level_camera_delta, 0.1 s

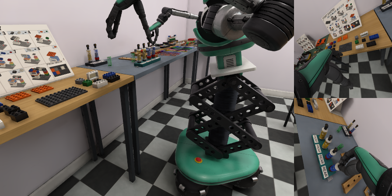R 42 108 1231, 1 100 0, -99 1 -17, 3, tips 15 38 125, 23 56 125, 6 56 125, -10 40 59, -21 40 53. L -55 22 562, 1 100 0, 99 -1 -11, 96, tips 15 12 123, 21 -106 124, 4 -106 125, -13 -107 122, -28 -104 102. Base. Camera 1042, -1 41 91, 100 3 0

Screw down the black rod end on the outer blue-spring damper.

R499500499500554500497t502516494i499493497m500492497r500501499l500501498 L500500500 B500500500
